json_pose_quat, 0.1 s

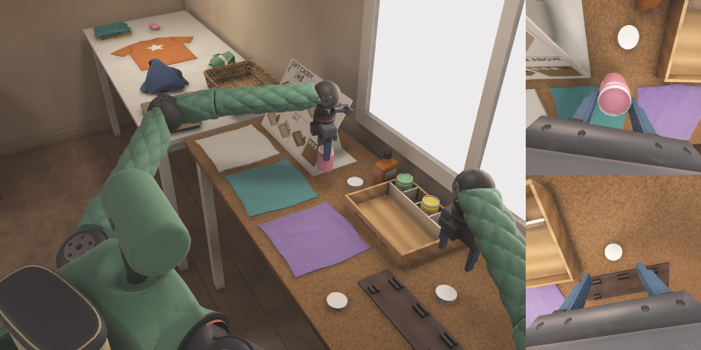R 676 -430 154, 0 0 -100, -40 -92 0, 79. L 870 99 146, 0 0 -100, -61 -79 1, 53. Base. Camera -282 -662 1057, 60 54 -59, 65 -76 -4
{"right": {"position": [0.676, -0.430, 0.154], "rotation": [0.000, -0.979, 0.203, 0.000], "gripper": 0.079}, "left": {"position": [0.870, 0.099, 0.146], "rotation": [0.002, 0.946, -0.325, -0.001], "gripper": 0.053}, "base": [0.000, 0.000, 0.000]}

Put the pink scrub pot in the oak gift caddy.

{"right": {"position": [0.677, -0.430, 0.154]}, "left": {"position": [0.869, 0.068, 0.167], "rotation": [0.002, 0.960, -0.279, -0.002], "gripper": 0.043}}
